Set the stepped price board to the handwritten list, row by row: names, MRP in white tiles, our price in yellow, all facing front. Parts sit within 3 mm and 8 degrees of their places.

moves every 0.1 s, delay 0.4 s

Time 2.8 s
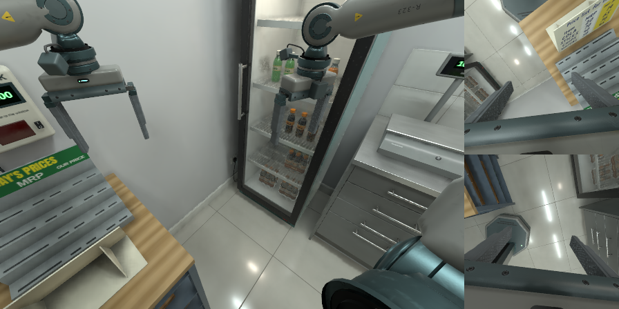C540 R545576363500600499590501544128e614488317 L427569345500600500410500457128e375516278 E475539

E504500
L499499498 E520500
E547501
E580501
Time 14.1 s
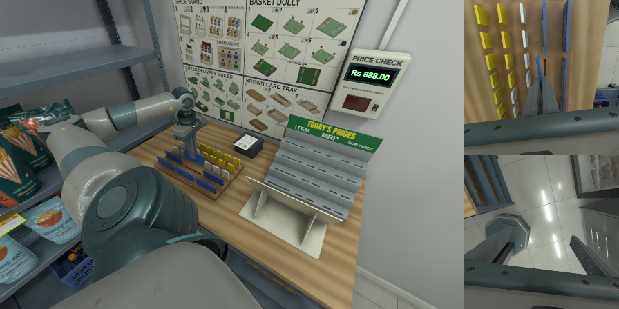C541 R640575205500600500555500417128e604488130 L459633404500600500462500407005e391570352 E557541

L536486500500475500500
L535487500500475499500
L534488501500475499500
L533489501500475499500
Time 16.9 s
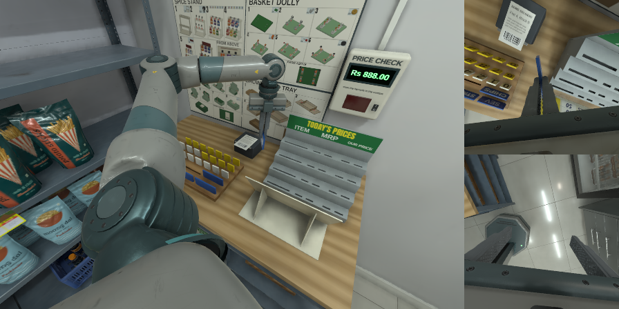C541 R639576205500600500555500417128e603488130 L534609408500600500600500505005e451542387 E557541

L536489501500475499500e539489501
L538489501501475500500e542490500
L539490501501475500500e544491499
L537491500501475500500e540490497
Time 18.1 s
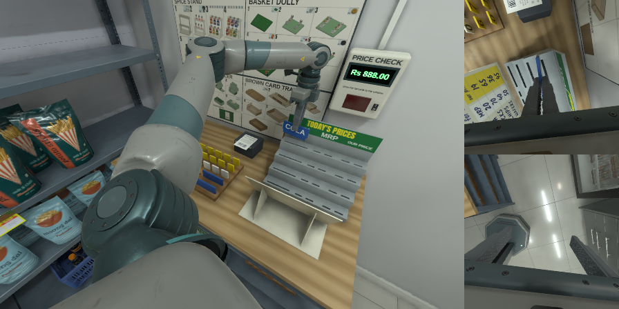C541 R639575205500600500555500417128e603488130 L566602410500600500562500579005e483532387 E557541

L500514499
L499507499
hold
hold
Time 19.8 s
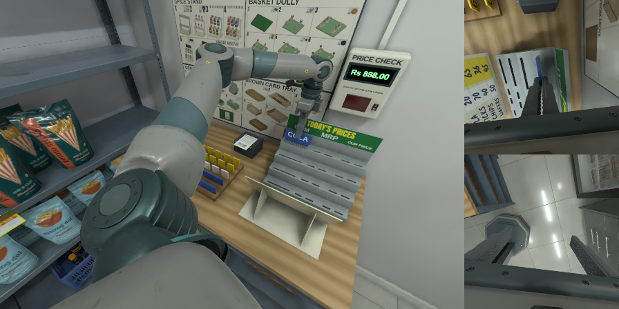C541 R639575205500600500555500417128e603488130 L569611410500600501554500584005e486536388 E557541

L499506499
L499506499
L499507499
L499507499
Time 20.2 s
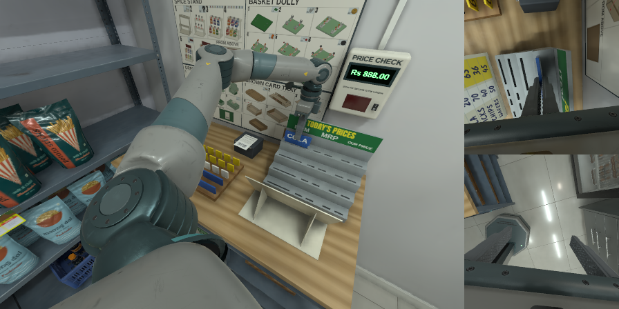C541 R639575205500600500555500417128e603488130 L569613410500600501554500584005e486537388 E557541

hold
hold
hold
L499500499500499500513
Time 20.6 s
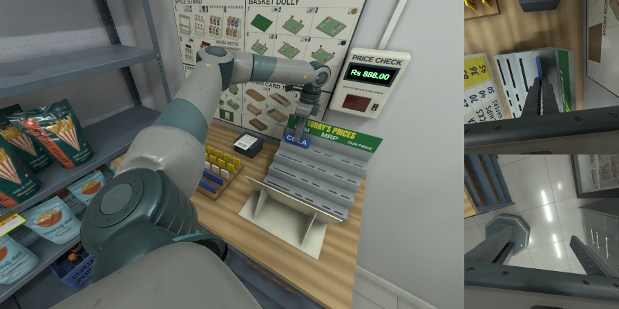C541 R639575205500600500555500417128e603488130 L569616410500600501554500584005e486538388 E557541

hold
hold
hold
hold
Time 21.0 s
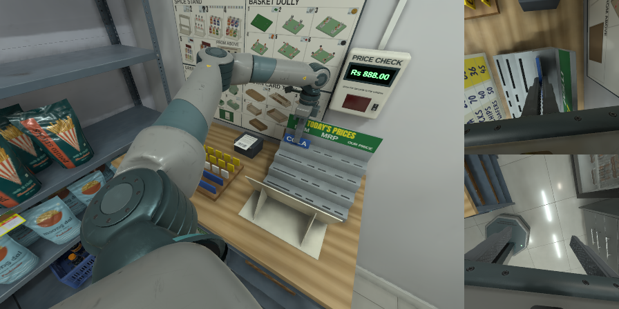C541 R639575205500600500555500417128e603488130 L569617410500600500554500584018e486538388 E557541

L499492500
L499484500
L492471499
L481461497
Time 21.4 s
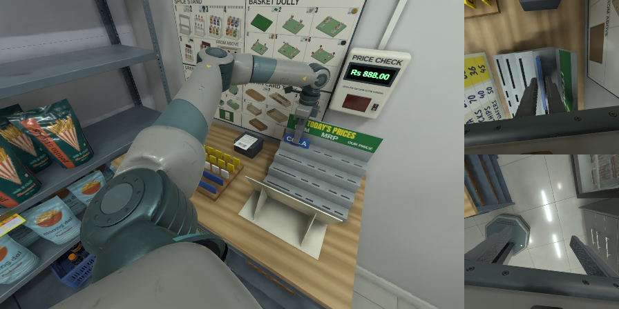C541 R639575205500600500555500417128e603488130 L569617410500600500553500585018e486538388 E557541

L463464495e466486501
L447474493499500500503e450492502
L435490493
L431502494
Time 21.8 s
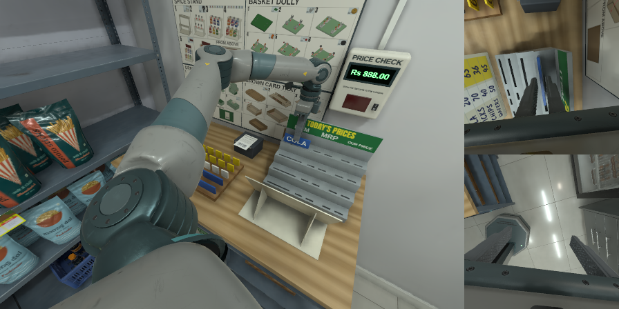C541 R639575205500600500555500417128e602488130 L567610410500600500553500585018e483536388 E557541

L430513495
L431519496
L432523497
L434526497500500501503
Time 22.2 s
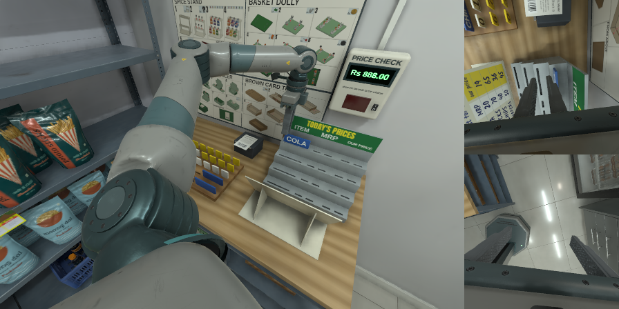C541 R639575205500600500555500417128e603488130 L549604408501600500553499585021e465535389 E557541

L434528498
L435530499
L435531499
L436532499
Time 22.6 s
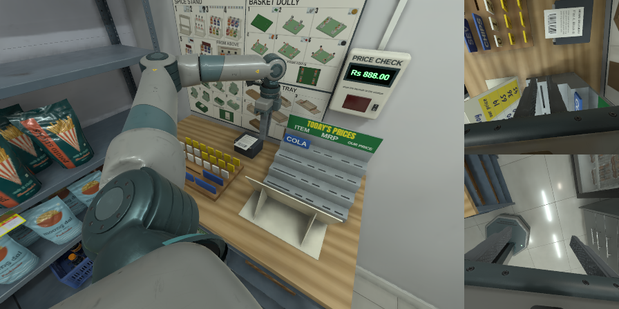C541 R639576205500600500555500417128e603488130 L527611407501600500553500585024e443543386 E557541

L436532499
L436531499500500500503
L436531499e453528469
L437531499
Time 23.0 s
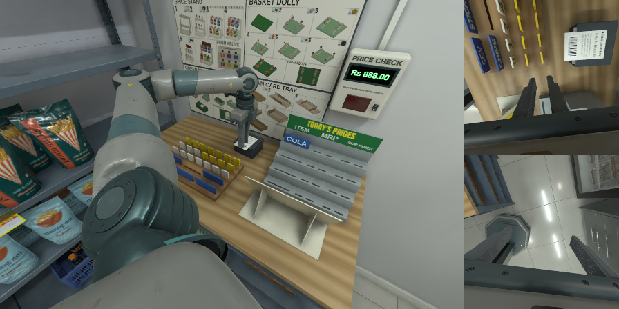C541 R639576205500600500555500417128e603488130 L506622407500600500553500585024e425553379 E557541

L441532499
L447531499
L459527499
L473520499
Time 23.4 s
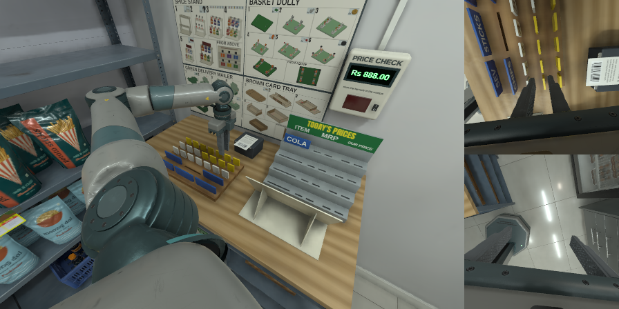C541 R640575205500600500555500417128e604488130 L485632407501600500553500585027e409562369 E557541

L486513498
hold
hold
L499499499
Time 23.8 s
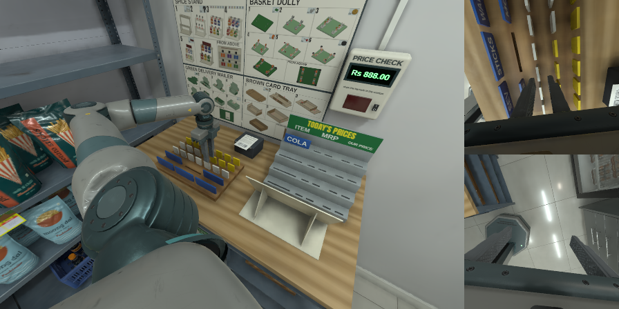C541 R640575205500600500555500417128e604488130 L471641407501600500553500585027e399566361 E557541

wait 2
L500506499e503503502
L500514499
L500520499
L499520499
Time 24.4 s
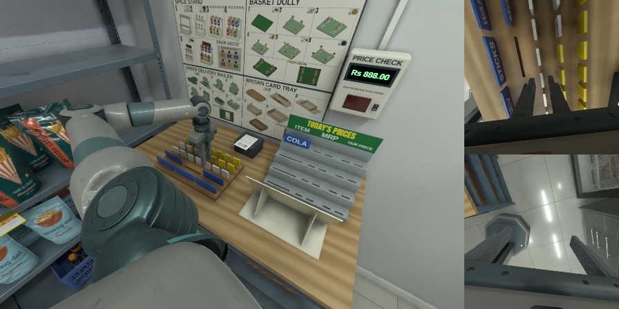C541 R640575205500600500555500417128e604488130 L470643406500600500553500585027e398567360 E557541

L499514499
hold
hold
L500499499500500500473
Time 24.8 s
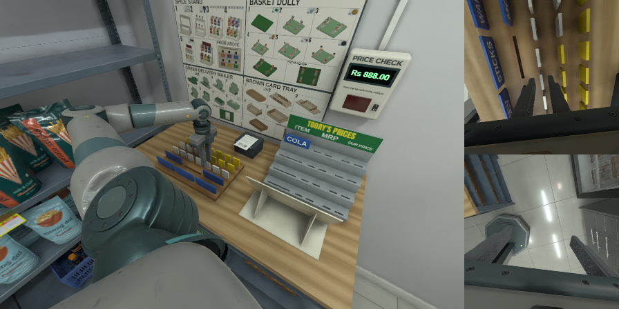C541 R640575205500600500555500417128e604488130 L470648406500600500553500585027e399567361 E557541

hold
hold
hold
hold
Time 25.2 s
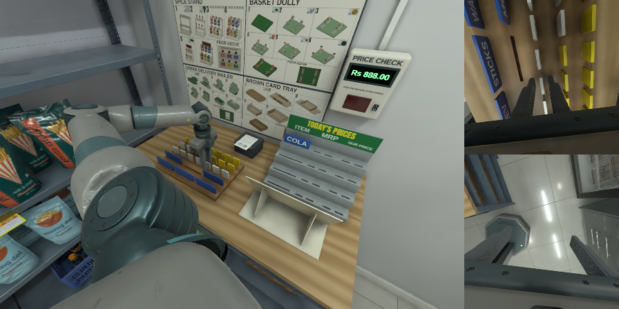C541 R640575205500600500555500417128e604488130 L470651407500600500553500585027e399567361 E557541

hold
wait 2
L500497499
L500490499
L500480499
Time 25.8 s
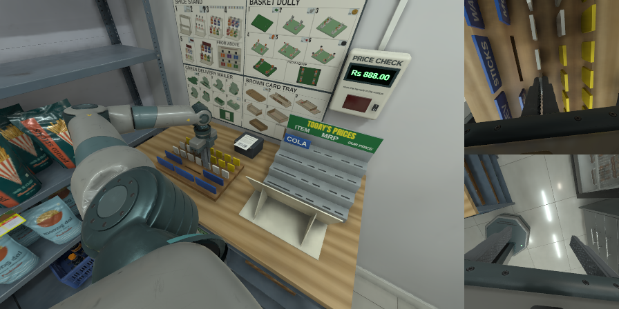C541 R640575205500600500555500417128e604488130 L470651407500600500553500585005e400567361 E557541

L502464498e498502498
L505452498500501500500e500501500
L510452498500503500500e505498505
L514460498500507501500e510494510
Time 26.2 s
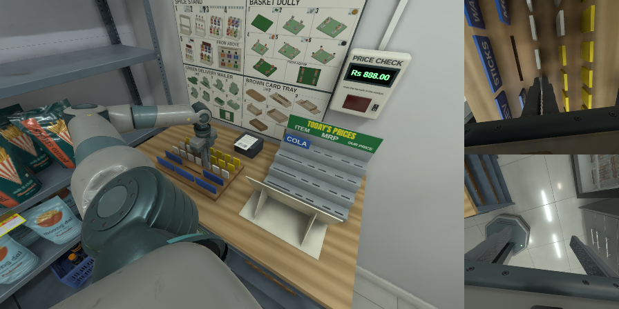C541 R640575205500600500555500417128e604488130 L470649407500600500553500585005e399567361 E557541

L518470497500513501500e515492514
L520476497500519501500
L522479497500523500500
L524481497500524500500
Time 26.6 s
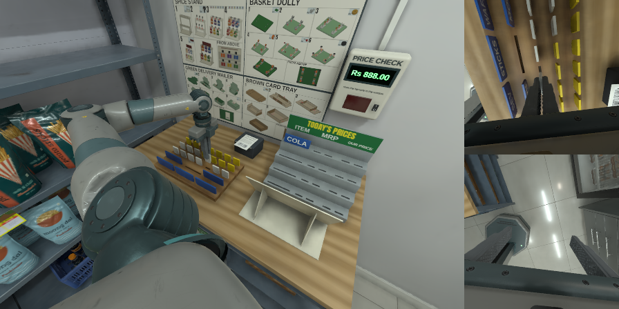C541 R640575205500600500555500417128e604488130 L473634406500600500555500583005e400567362 E557541

L527483496500525500500
L530484496500525500500
L533486496499525499500
L534487496499525499500
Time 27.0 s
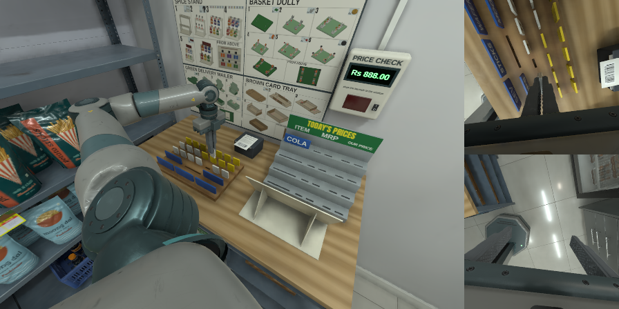C541 R640575205500600500555500417128e604488130 L479627406500600500573500568005e404564366 E557541

L533489496500525499500
L533489496500525499500
L533489496500524499500
L533489496500525500500
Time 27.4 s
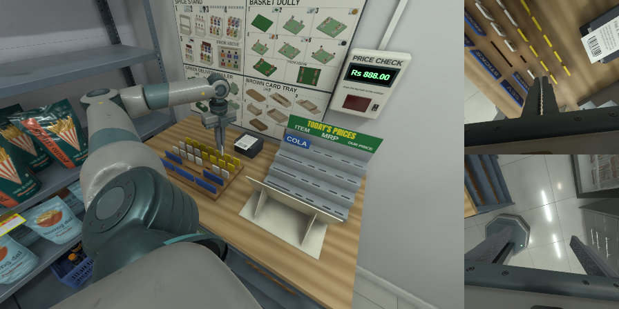C541 R640575205500600500555500417128e604488130 L490623405500600499589500545005e412559372 E557541

L533489496500525500500
L532490496501525500500
L532490496500525499500
L532490496500525499500e529483511
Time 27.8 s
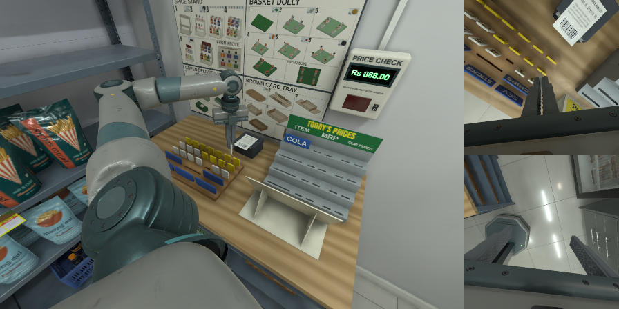C541 R640575205500600500555500417128e604488130 L501620404500600499598500519005e420555377 E557541

L532489496500525499500e532484512
L532489496501525500500e532483511
L532489496501525500500
L532490496500525500500
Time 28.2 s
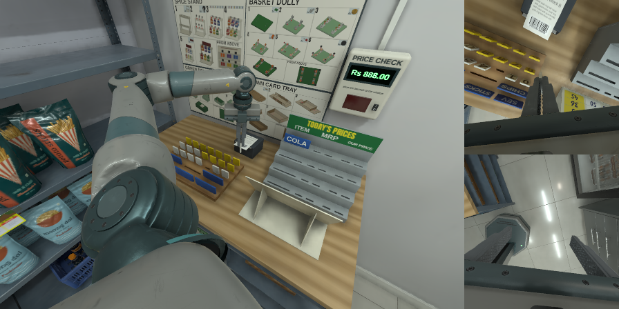C541 R640575205500600500555500417128e603488130 L511617403500600499600500490005e429551381 E557541

L532490496500525499500
L532490496500524499500
L532489496500524499500
L533489496500525500500
